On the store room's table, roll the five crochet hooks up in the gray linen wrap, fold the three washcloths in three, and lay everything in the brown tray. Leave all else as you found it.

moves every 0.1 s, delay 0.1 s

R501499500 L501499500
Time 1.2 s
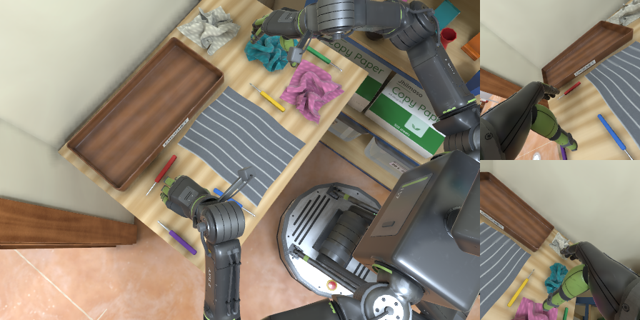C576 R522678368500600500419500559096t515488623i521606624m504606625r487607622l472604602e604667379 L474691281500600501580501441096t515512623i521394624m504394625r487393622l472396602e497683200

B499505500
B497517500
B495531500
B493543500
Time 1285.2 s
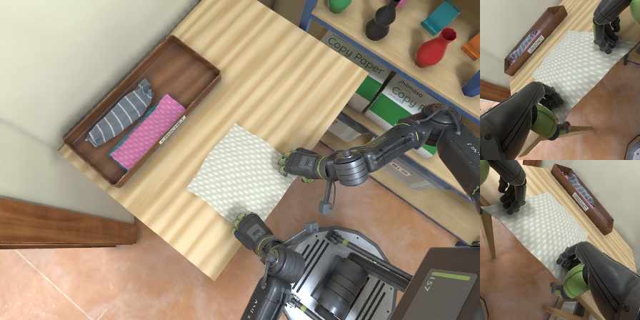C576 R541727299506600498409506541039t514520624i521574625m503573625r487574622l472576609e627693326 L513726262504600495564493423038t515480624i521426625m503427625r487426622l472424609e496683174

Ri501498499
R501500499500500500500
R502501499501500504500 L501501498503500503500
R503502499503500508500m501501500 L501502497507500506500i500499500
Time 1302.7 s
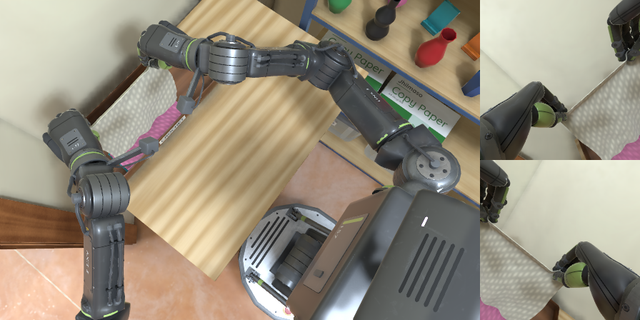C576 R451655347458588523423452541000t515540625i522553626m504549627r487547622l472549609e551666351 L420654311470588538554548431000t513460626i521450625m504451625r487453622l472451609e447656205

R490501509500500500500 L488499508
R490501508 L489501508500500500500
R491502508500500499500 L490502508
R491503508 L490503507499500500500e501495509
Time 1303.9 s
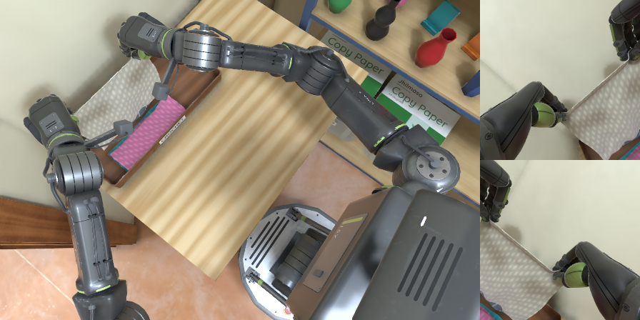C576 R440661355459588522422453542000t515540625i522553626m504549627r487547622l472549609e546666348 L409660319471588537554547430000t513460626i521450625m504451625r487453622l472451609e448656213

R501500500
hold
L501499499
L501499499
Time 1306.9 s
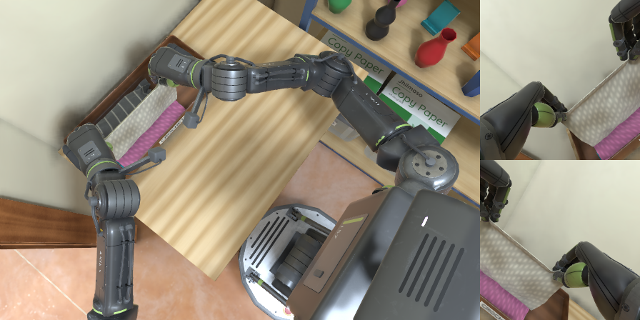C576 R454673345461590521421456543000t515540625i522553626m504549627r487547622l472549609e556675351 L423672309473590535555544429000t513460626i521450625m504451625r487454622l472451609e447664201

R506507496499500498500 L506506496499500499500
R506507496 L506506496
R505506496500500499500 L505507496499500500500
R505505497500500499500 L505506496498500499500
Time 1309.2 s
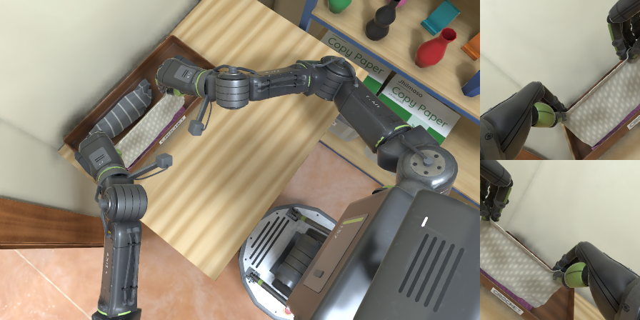C576 R456681343464591519420460543000t515540625i522553626m504549627r487547622l472549609e558680350 L425680307475591532555540427000t513460626i521450625m504451625r487453622l472451609e448667199

R495503504e498497500 L494504504
R495504505 L494504504499500500500
R494504505500500499500 L494504504
R494506505 L494505505499500500500
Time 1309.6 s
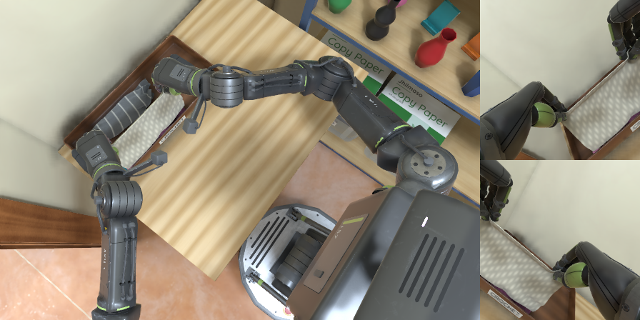C576 R454683345465592519420460544000t515540625i522553626m504549627r487547622l472549609e557679350 L422683309476592531556539427000t513460626i521450625m504451625r487453622l472451609e448667201

R494505505499500499500 L494505505
R494506505 L493506505499500499500
R494506505 L493506504
R494507505500500499500 L493506505499500499500
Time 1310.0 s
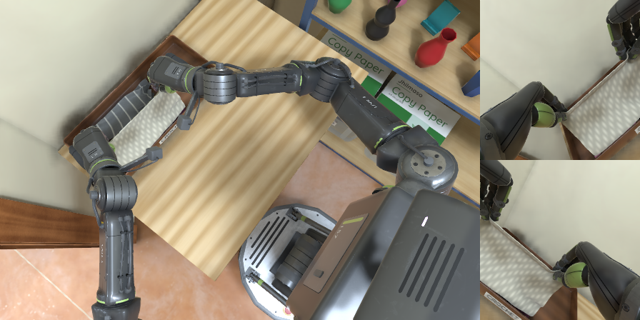C576 R450687348467593518419462545000t515540625i522553626m504549627r487547622l472549609e555679349 L419686312477593530556537426000t513460626i521450625m504451625r487453622l472451609e448668204

R494506506499500498500 L493506505
R493506506 L493506505499500500500
R493506505499500499500 L494507504498500499500
R494507505 L493506505
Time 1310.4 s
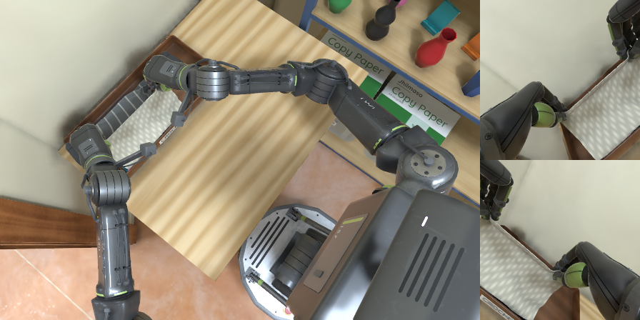C576 R447690350469594517418465545000t515540625i522553626m504549627r487547622l472549609e553679348 L416689315478593528557536426000t513460626i521450625m504451625r487453622l472451609e449668208

R494506505500500499500 L493506505
R494506506500500499500 L494506505499500500500
R494506506500500499500 L494506504499500499500
R494506505500499499500 L493505504499500499500
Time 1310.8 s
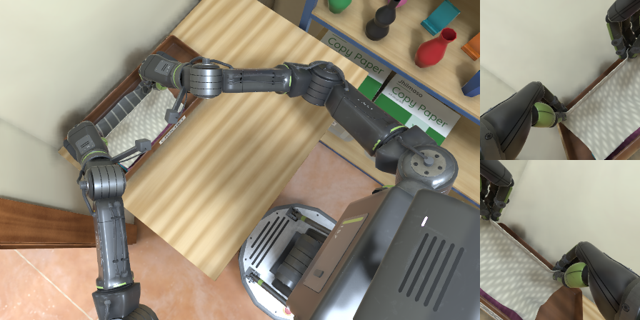C576 R444693353471594516418467546000t515540625i522553626m504549627r487547622l472549609e551679346 L413692317480594527557534425000t513460626i521450625m504451625r487453622l472451609e450668211

R494506505500499499500 L493506504
R494506505499500499500 L494506504499500500500
R494505505 L494505504
R495505504500500499500 L495504504499500499500
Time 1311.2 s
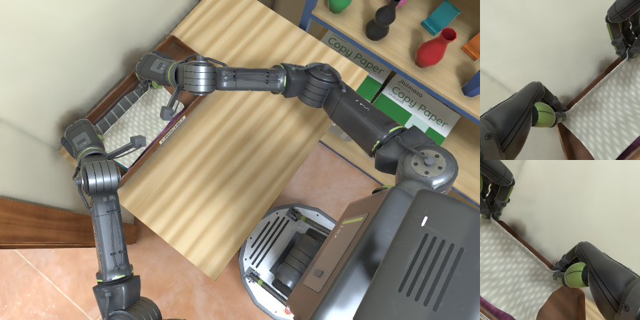C576 R441696355472595515417468546000t515540625i522553626m504549627r487547622l472549609e548679345 L409695319481595525558532425000t513460626i521450625m504451625r487453622l472451609e450669214

R496505504 L495504503
R496504504500500499500 L495504503499500500500
R496503504 L496504503
R497503503 L496503502
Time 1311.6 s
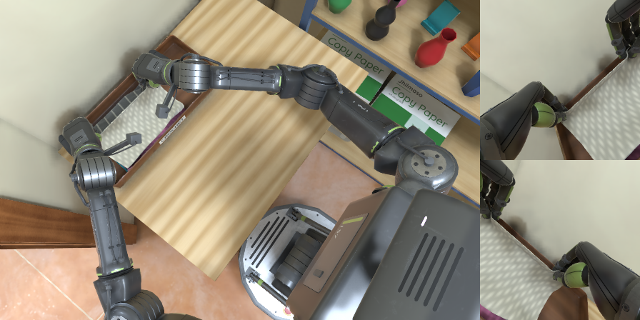C576 R439698357473595515416470546000t515540625i522553626m504549627r487547622l472549609e547679344 L407698321482595524558530424000t513460626i521450625m504451625r487453622l472451609e451669217

R497504502500500500500 L496503501
R498503502500500499500 L497502502499500500500
R499502503 L498502501
R500500502
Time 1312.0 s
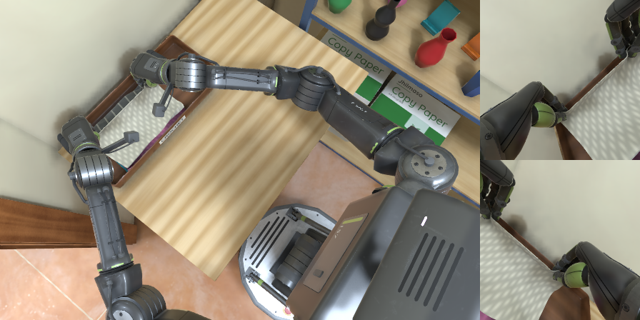C576 R437700358474596514416471546000t515540625i522553626m504549627r487547622l472549609e545678343 L405699322482596523558529424000t513460626i521450625m504451625r487453622l472451609e452669220

hold
hold
hold
R501501500 L501501499
R501503500499499500500 L501503498500499499500
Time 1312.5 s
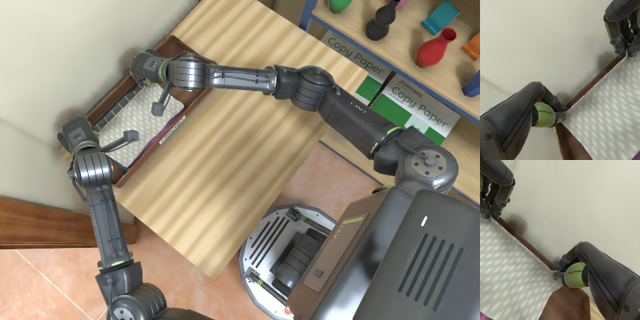C576 R437701358474596514416471546000t515540625i522553626m504549627r487547622l472549609e545678343 L405700322482596523558530424000t513460625i521450625m504451625r487453622l472451609e452669220

R502505499 L502504498
R503506499500499499500 L503505497499499499500
R504507498500499499500 L505506496
R505506497499499498500 L505506495499499500500
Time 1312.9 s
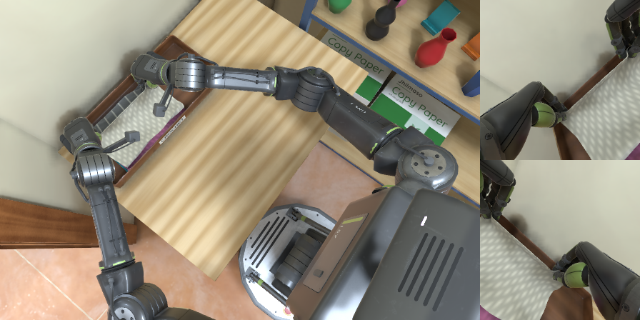C576 R437704358475596513415472545000t515540625i522553626m504549627r487547622l472549609e545680343 L406703322483596522559528425000t513460625i521450625m504451625r487453622l472451609e452670219

R506505496 L506506495498499499500
R507504495499500498500 L508505494
R509504495499500498500 L509504493498500499500
R509504494499500498500 L508503493498500499500
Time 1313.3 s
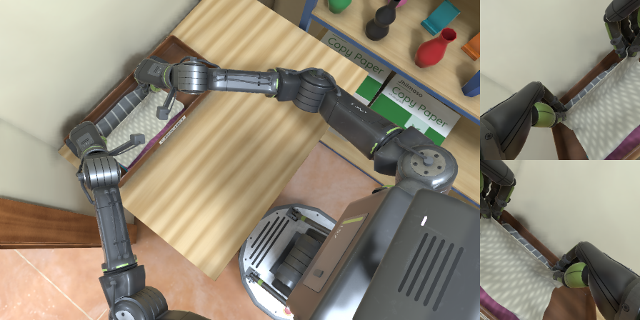C576 R439706356478597511414475545000t515540625i522553626m504549627r487547622l472549609e546681343 L409705320484597520560526425000t513460625i521450625m504451625r487453622l472451609e452671218

R509504494499500498500 L508503493498500498500
R509503494499500498500 L509504493498500498500
R509503494499499498500 L509504493498500498500
R508504494499499498500e504499503 L508504494
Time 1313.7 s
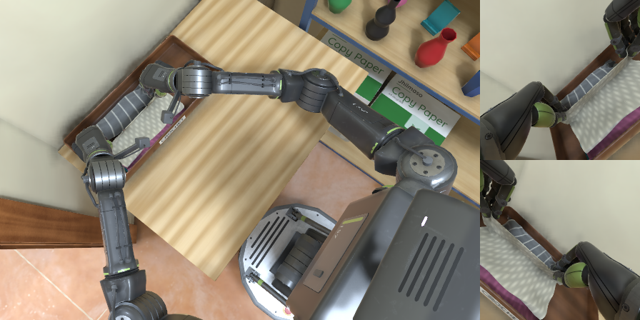C576 R443708353480598510413478545000t515540625i522553626m504549627r487547622l472549609e549682344 L412707317487598517561522424000t513460625i521450625m504451626r487453622l472451609e452673215

R508504495 L508503494498501499500
R507502495499499498500 L507503494498501499500e498497498
R507503495 L507503494498501499500
R506502496500499498500 L506501495
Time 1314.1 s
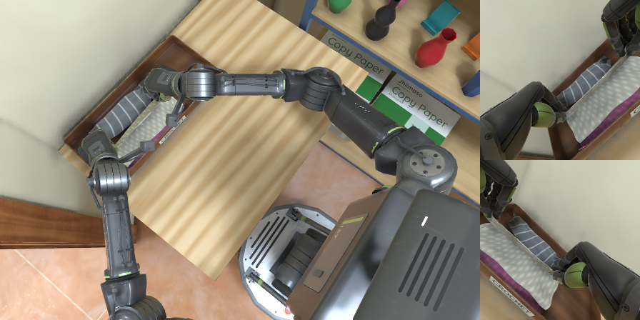C576 R446710351483598508412481544000t515540625i522553626m504549627r487547622l472549609e551683345 L415709315488598515561519423000t513460625i521450625m504451626r487453622l472451609e451672213

R506502497 L506501496499500499500
R505500498500499499500 L504501497499500499500
R503500499
R502499499 L501499498
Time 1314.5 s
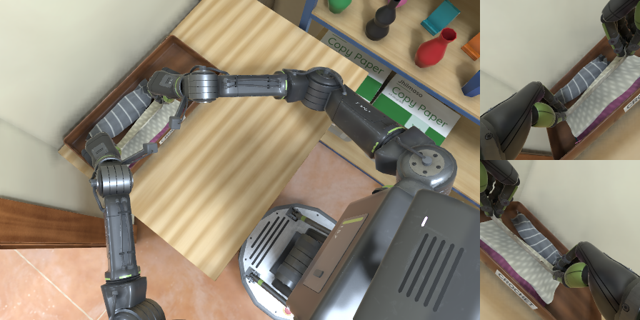C576 R447711350484598508412482543000t515540625i522553626m504549627r487547622l472549609e552683345 L417710314489598514561518422000t513460625i521450625m504451626r487453622l472451609e451673212

R501499499
hold
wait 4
R504501498499500499500 L503501497499500499500
R506503496499501498500 L505504496498501499500
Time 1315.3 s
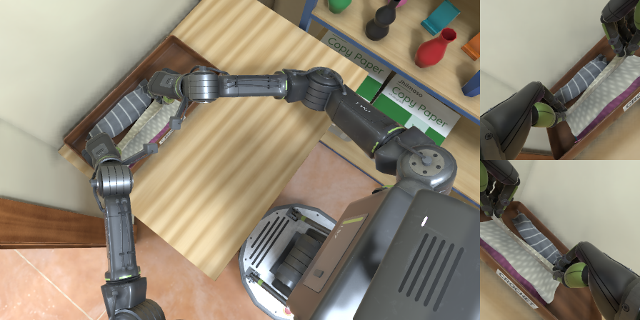C576 R448711350484598508411482543000t515540625i522553626m504549627r487547622l472549609e552683345 L417710313489598514561517422000t513460625i521450625m504451626r487453622l472451609e451673212

R506504496499501498500 L505504495
R505503496 L505503496499500499500
R505502497499500499500 L504502496499500499500
R504501498 L503501497
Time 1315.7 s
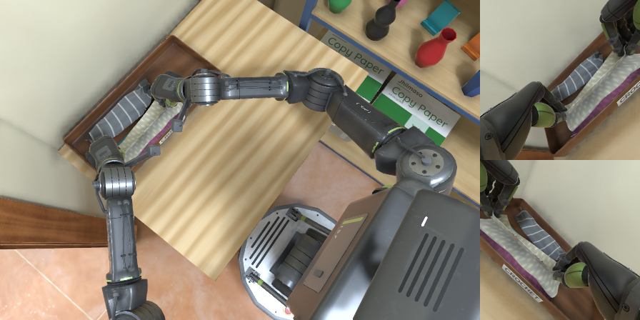C576 R450713348487599507412485544000t515540625i522553626m504549627r487547622l472549609e553684345 L419712312491599512561515422000t513460625i521450625m504451626r487453622l472451609e451674211

R503499498500500499500t501513495i498492497m500497497r500502500l500502500 L502500498t503486495i499507497m500502498r500497500l500498500
Rt500505497i499498498m500503498r500506500l499505500 Lt502495497i500498500m500497499r500493500l500495500
Rt500498499i499502499m500506499r500507499l500506500 L501499499t502501499i500493501m500494500r500492500l500493500
Rt500497499i500502499m501506499r500508500l501506500 Lt502502499i500491501m500494500r500493500l501494500
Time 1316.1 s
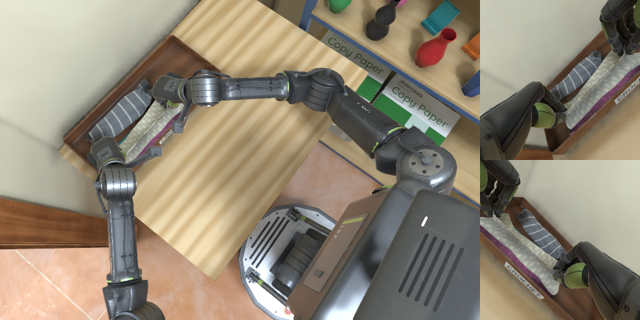C576 R450713348488599506411486544000t515540625i521554626m504551626r487550622l472552609e553684345 L420713311491599511560514422000t513461625i521450626m504449625r487449621l472448609e451674210

Rm501505500r500505500l500505500 Lt503501499i500490500l500495500
R501499499i500501500m500502500l500503500 Li500491499l500497500
Li500496499
Rt500498500i500502500m500501500r500502500l500503500 Lt500502500i500500499m500498500r500498500l500497500
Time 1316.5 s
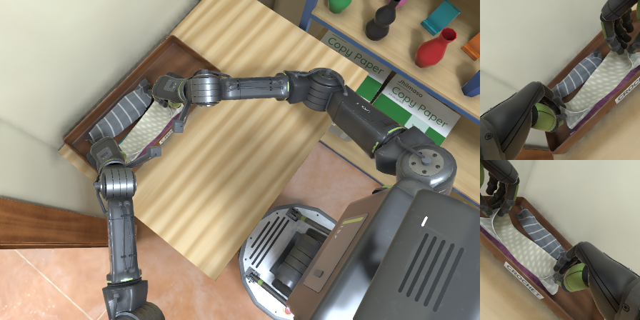C576 R451714348488599506411486544003t515537624i521556625m504556625r487556622l472558609e553684345 L419713311491599511560514422006t516462624i521440626m504444625r487444621l472442609e451674210

R501498499 L502498499
Rt500496500i500504500m500504500r500504500l500504500 L502498499t499504500i500500499m500496500r500496500l500496500
R502498499 L502498499i500499500
R502497498t500496500i500504500m500504500r500504500l500504500 L502497499t500504500i500497500m500496500r500496500l500496500
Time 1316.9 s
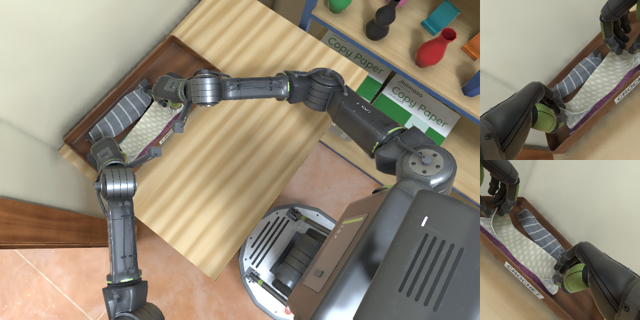C576 R451713348488599506411486544010t515534624i521559625m504559625r487560622l473562609e553684346 L420713311491599511560514421010t515466624i521441625m504440625r487440621l472438609e451674210

R502497498 L503496498
R502496498i500502500m500502500r500502500 L503496498i500497500m500498500r500497500
R503495498 L502495498l500499500
R503493499t500499500i500501500m500501500r500501500l500501500 L502494498t500501500m500499500l500499500
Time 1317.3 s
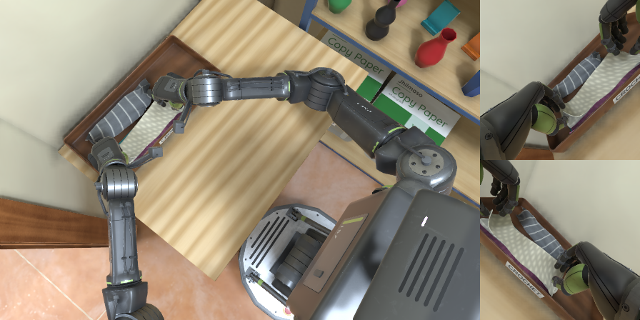C576 R451712347488599506411486544015t515532624i521562625m504562625r487562622l473565609e553684346 L421712311491599511560514421015t515468624i521438625m504438625r487437621l472436609e451674210

R503492499 L502492498
R502491499t500499500i500501500m500501500r500501500 L502491499t500502500m500499500l500499500
R502490498 L503490498
R503489497t500498500i500501500m500501500r500501500l500501500 L503489498i500499500m500499500r500499500l500499500
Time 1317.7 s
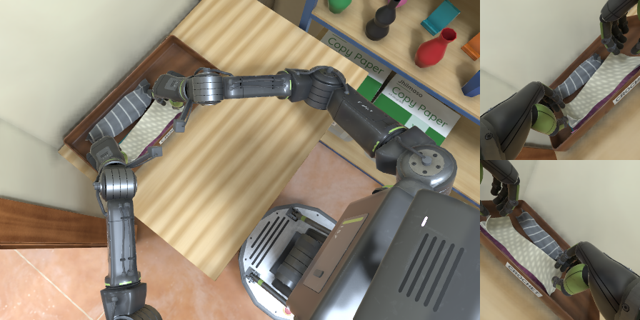C576 R452709347488599506411486544017t515531624i521563625m504563625r487563622l473565609e553683346 L421708310491599511560514421018t515470624i521437625m504437625r487437621l472434609e450672209

R505488497 L503487497
R505486497i500502500m500501500r500502500l500502500 L505486497t500501500i500498500m500499500r500498500l500499500
R506483496m500501500l500501500 L507484496i500499500
R507481494t500499500m500502500l500501500 L507481495t500502500i500499500m500499500l500498500
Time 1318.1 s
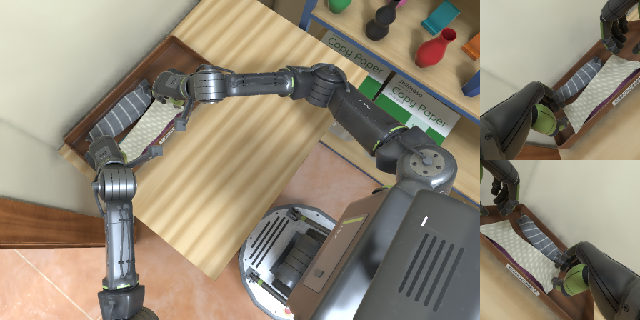C576 R453704346488599506411486544019t515529624i521564625m504564625r487565622l473567609e554682347 L423704309491599511560514422020t515470624i521436625m504436625r487435621l472434609e450671208

R508479494l500501500 L508479494i500499500m500499500r500499500
R508479494 L508479494
R505486496 L505486496
hold
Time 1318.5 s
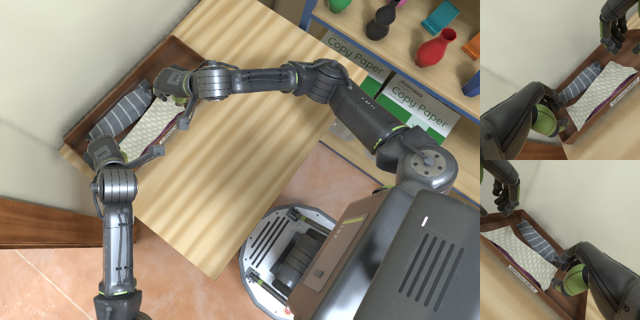C576 R456696344488599506411486544021t515529624i521565625m504566625r487566622l473568609e554679348 L425695307491599512560515422022t515472624i521435625m504435625r487434621l472432609e449668207

R501499499
hold
hold
hold
L502498499
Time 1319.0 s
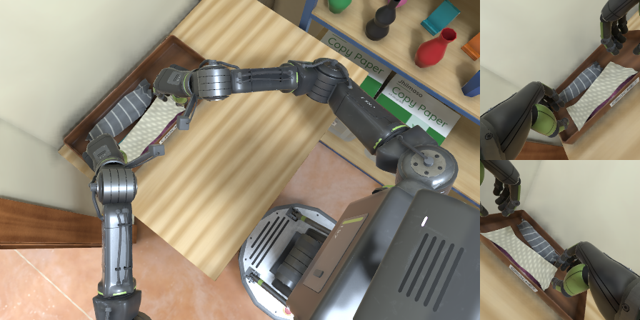C576 R457696343488599506411486544021t515529624i521565625m504566625r487566622l473568609e554679349 L425695307491599511560514421022t515472624i521435625m504435625r487434621l472432609e449667207

R502498500 L502498499
L502498499
hold
R501499499
hold
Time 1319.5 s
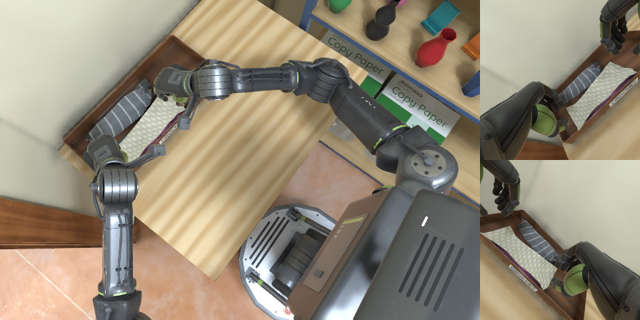C576 R457696343488599506411486544021t515529624i521565625m504566625r487566622l473568609e554679349 L426695307491599511560514421022t515472624i521435625m504435625r487434621l472432609e449667206

R502498499t500499501i500501500r500501500 L500503500499500499500t500499500r500503500l500503500
R504497500 L498511503498500498500t501494499i500503499m500502499
R507497501t500499500i500502500m500501500r500501500l500501500 L497516505497500498500t500496500i500504500m500505500r500505500l501505500
R508497501 L497516505497500498500e502502509
R507496500t501498500m500502500r500502500l500502500 L498516504498499498500t500499501i500503501m500504501r500505500l500505500e502502508
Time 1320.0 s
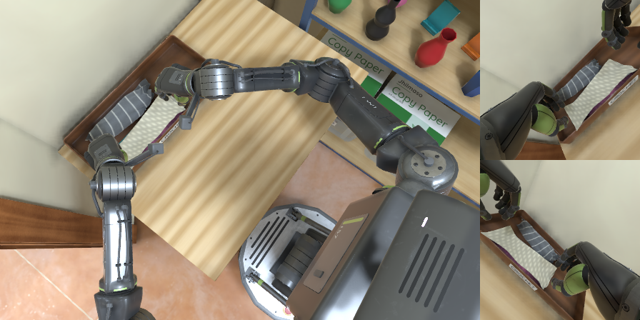C576 R459695344488599506411486544023t514528624i521566625m504566625r487567622l473568609e556679350 L425700308494599508561510421015t515468624i521437625m504438625r487438622l472436609e449668210

R507496499 L498515503498499499500t500498501i500504500m500504500
R508496499i500501500m500502500l500502500 L498514503498500499500t500497500i500505500m500504500r500504500l500504500
R508497500500501500500t500499500m500501500 L498514503498500499500t500495500i500505500
R507497500t500498500i500502500m500502500r500502500l500502500 L498513503499500499500t500495500i500505500m500505500r500505500l500506500
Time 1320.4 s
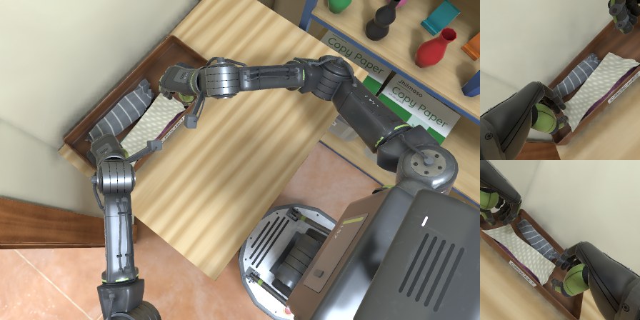C576 R461694344488599506411486544027t515526625i521567625m504568625r487568622l473570609e558679351 L424707310496600505561506421009t515466624i521442625m504443625r487443622l472441609e450670212

R508497500m500501500 L499512502499500499500t500496500i500505500m500505500r500505500
R508496500t500498500i500502500m500502500r500502500l500502500 L499511501499500499500t500495500i500506500m500505500r500505500l500505500
R508496500 L500510501t500495500i500504500
R508496499t500498500i500502500m500502500r500502500l500502500 L499510501t500497500i500502500m500501500
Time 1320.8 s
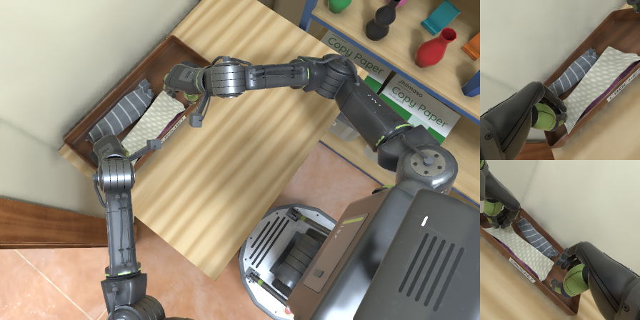C576 R464693344488599506412486545030t515524625i521569625m504569625r487570622l473572609e559679351 L423712311498600503561504421000t515461624i521447626m504448626r487448622l472446609e451672214

R508497499t500498500e506497504 L500510500t500495498i499504498m500502499
R508497500t500497500i500503500m500502500r500503500l500503500 L500509499t500492497i499505498m500503499
R508496500501500501500m500502500 L500508499t501492497i499506498
R508496499t500497500i500503500m500503500r500503500l500503500 L500507500t501496499i500503499m500501500
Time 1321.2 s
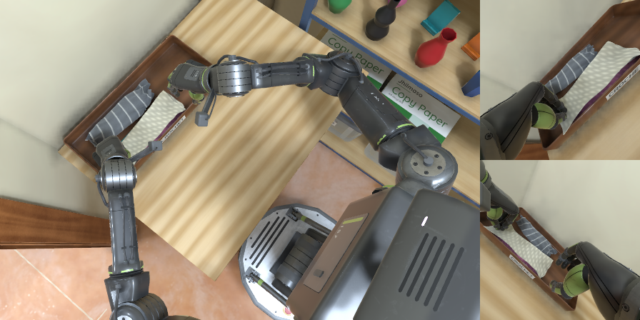C576 R467692344488599506412486545034t515522624i521571625m504572625r487572622l473574609e562678353 L422717311498600503561504421000t515458624i521449626m504450625r487449622l472447609e452674214

R508497499500500501500 L500505500
R509497499500500501500t500497500i499503500m500503500r501502500l500502500 L500502500t501492497i500507497m500503499r500504500l500504500
R509497499 L499500501t502485494i499509496m501504498
R509496499t500497500i500503500m500503500r500503500l500503500 L498499502t502484494m501504498
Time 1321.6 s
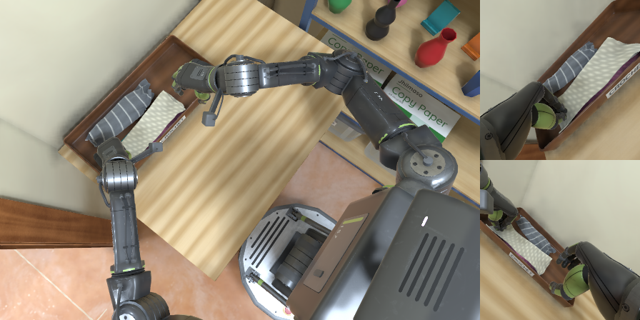C576 R470691344486599507412484545040t515519624i521574625m504575625r487575622l473577609e565678354 L422719312498600503561504421000t514459624i521451625m504451625r487450622l472448610e452675215

R509497499r500502500 L497498502
R510497499t500497500i500503500m500503500r500503500l500503500 L497498502
R510497499501500501500 L496499502
R510497498t500497500i500503500m500503500r500503500l500503500 L497499502
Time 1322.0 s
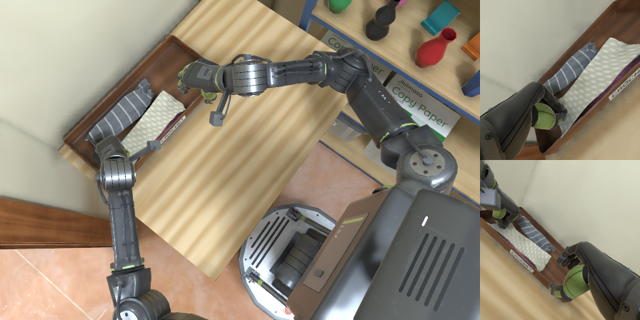C576 R474690344486599507412484545046t515517624i521577625m504578626r488578622l473580609e568678355 L421719313498600503561504421000t514459624i521452625m505452625r487453622l472451609e453675216

R509497498 L498499501
R509496499t500497500i500503500m500503500r500503500l500503500 L499496500
R509497499500500501500 L500492500
R509497498t501497500i500503500m500503500r500503500l500503500 L501487500
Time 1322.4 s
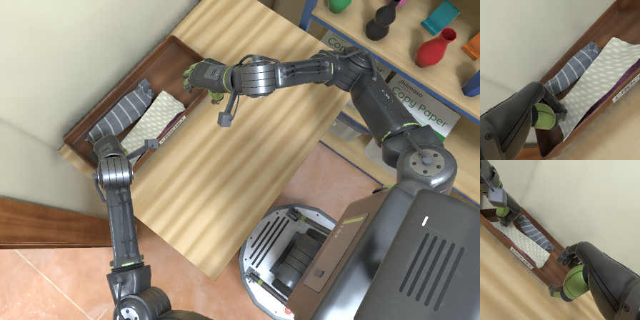C576 R478689344485599508412483545052t514514624i521580625m504581626r488581622l473583609e571678356 L419719314498600503562504421000t514459624i521452625m505452625r487453622l472451609e453674218

R509497498501500501500 L501482499
R510497499501500501500t500496500i500503500m500503500r500503500l500503500 L501480498t503487496i500506498m500503499
R509498498t500497500 L503480497t503485495i499507498
R508498498t500497500i500503500m500503500r500503500l500502500 L506479494t503487496i499506498m500502499r500499500l500499500e496489494
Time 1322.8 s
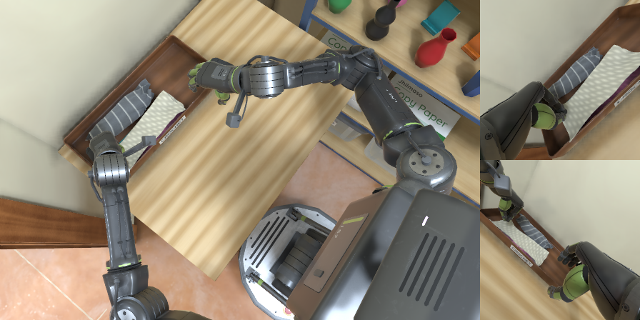C576 R482688344483598509413481545059t515510624i521584625m504584625r488584622l473587609e576678357 L420712314498600503561504421000t514459624i521452625m504452625r487453622l472451609e452671217

R508498498500500501500t500498500 L509477491501500501500t501495498i500500499m500498500r500496500l499495500
R509497498t500497500i500503500m500503500r500503500l500502500 L512476488502500502500t501506500i501493500m500490501r500492500l499487501
R509497498 L516475487502500502500t500509500i501489501m500491500r500492500l500490500
R508498498501500500500t500497500i500503500m500503500r500503500l500502499 L518473485502500502500t500512500i501488500m500489500r500489500l501490500
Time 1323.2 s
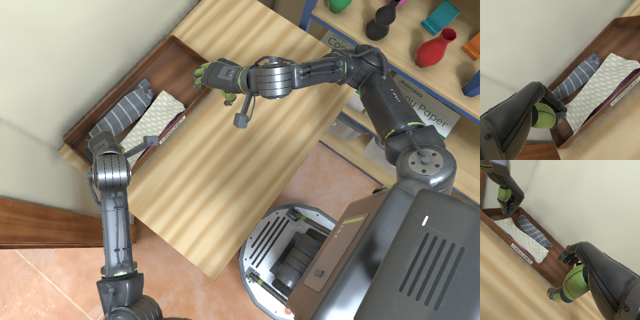C576 R485688343482598509413480545065t515507625i521587625m504587625r488587622l473589609e579678358 L424702310496600505561507421000t514459624i522447625m504446626r487448621l471443610e449667211

R507499498 L520472483503500502500i500493500r500491500l501494499
R506499498m500501500l499503499 L516479485t500504500
L508489492
Lt501500501i499500500
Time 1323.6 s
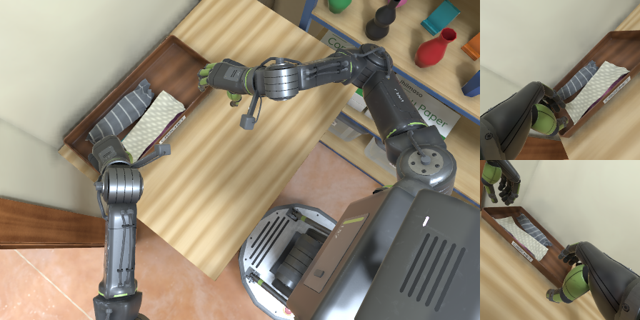C576 R488688343482598510413479544069t515505625i521589625m504589625r488589622l473588609e581678358 L431693304493599508561511422017t514469624i522437626m504438625r487438621l472436609e448665206

hold
R500498499
L501499499
Rt500499500r500501500 L502499498t500501500i500499500m500499500r500498500l500499500
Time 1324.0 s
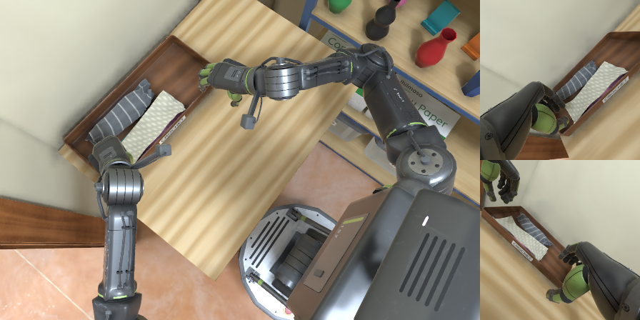C576 R488688343482598509413480544069t515505625i521589625m504589625r488589622l473589609e581678358 L431693304494599508561510422017t515469625i521437626m504438625r487437621l472435609e448665206

R502498498 L503498496501499500500
R503498498500500501500i500501500m500501500l500503499 L503497493501499501500t500503500i500497500m500497500r500497500l500497500
R504498498t500499500 L504496491
R505498498t500499500i500501500r500501500l500503499 L506496490501499501500t500504500i500496500m500496500r500496500l500495500
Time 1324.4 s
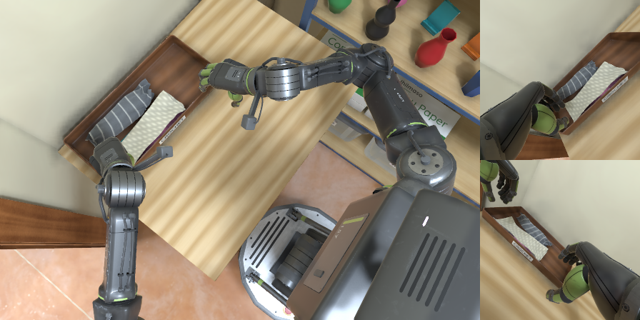C576 R488687343481598509413479544071t515504625i521590625m504590625r487590622l473590609e582678358 L431692302493599509562511422021t515471625i521435626m504436625r487435621l472433609e448666203

R505497498501500501500i500501500m500501500 L507496489502499501500m500497500
R505497498t500498500i500502500m500502500r500502500l500502499 L507496487t500504500i500496500m500495500r500496500l500495500
R505497497 L508495486501499501500t500504500i500496500r500496500
R506497497500501501500t500498500m500502500r500502500 L508495485501499502500t500504500i500496500m500496500r500496500l500496500
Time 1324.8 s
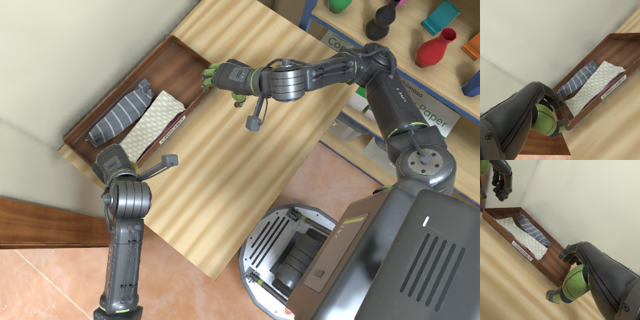C576 R490687342480597510413478544073t515503625i521591625m504591625r487591622l473593608e583678358 L434691299492599511562514423028t515474625i521432626m504432625r487431621l472429609e448666200

R507497497501501501500i500501500 L508494485502499502500t500505500i500495500m500496500r500495500l500496500e499496485
R507497497501500501500t500498500i500502500m500501500r500502500l499504499 L508494484502498501500t500504500m500496500l500496500
R507496497501500501500m500501500r500501500 L510494483502498501500t500506500i500495500m500494500r500495500l500495500
R507496497t500498500i500502500m500502500r500502500l499504499 L510494483502499501500m500496500
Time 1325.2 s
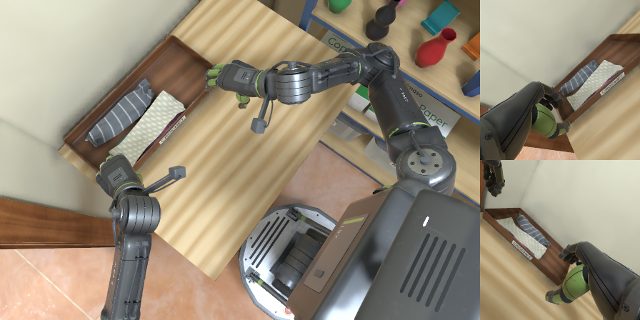C576 R493686341479597511414476545076t515501625i521593626m504593625r487593622l473592608e585678358 L437689292489599513564517425038t515479625i521426626m504427625r487426622l472424609e447665193

R507497497500501501500 L510494483501499502500t500507500i500494500m500494500r500494500l500494500
R507497497500501501500t500498500i500501500m500502500r500502500l500501499 L510494483501499502500t500504500i500496500r500496500
R507496497501500501500t500499500i500501500 L510494483502498502500t501507500i500493500m500494500r500493500l501496500
R507496497501500501500t500499500i500502500m500502500r500502500l499503499 L509493482502498501500t501504500i500496500r500496500l500496500
